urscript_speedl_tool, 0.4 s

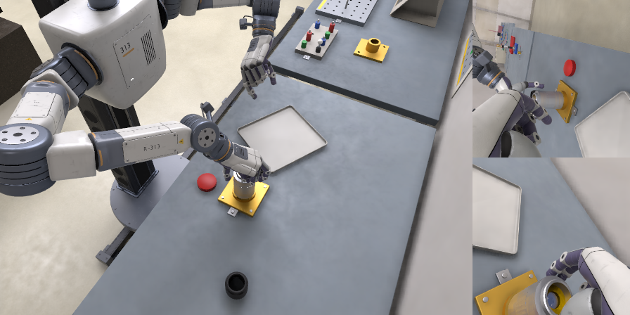R 21 748 494, -1 100 -1, 100 1 7, 69, tips 15 5 124, 24 88 125, 6 89 126, -10 40 66, -21 39 60. L 78 670 746, 41 82 -41, 71 0 71, 44, tips 15 -6 124, 15 -87 125, 6 -44 74, -10 -41 66, -21 -39 60. Base. Camera 842, 0 80 60, 100 0 0

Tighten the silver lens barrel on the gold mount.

speedl(in_tool([0.001, 0.003, 0.000, -0.01, 0.00, -1.33]), a=5) # right
rq_move(72) # right
set_thumb([0.000, 0.000, 0.000]) # right
set_index([0.000, 0.000, 0.000]) # right
set_middle([0.000, 0.000, 0.000]) # right
set_ring([0.000, 0.000, 0.000]) # right
set_little([0.000, 0.000, 0.000]) # right
speedl(in_tool([0.000, 0.000, 0.000, 0.00, 0.00, 0.00]), a=5) # left
rq_move(138) # left
set_thumb([0.000, 0.000, 0.000]) # left
set_index([0.000, 0.000, 0.000]) # left
set_middle([0.000, 0.000, 0.000]) # left
set_ring([0.000, 0.000, 0.000]) # left
set_little([0.000, 0.000, 0.000]) # left
set_base([0.000, 0.000, 0.000])
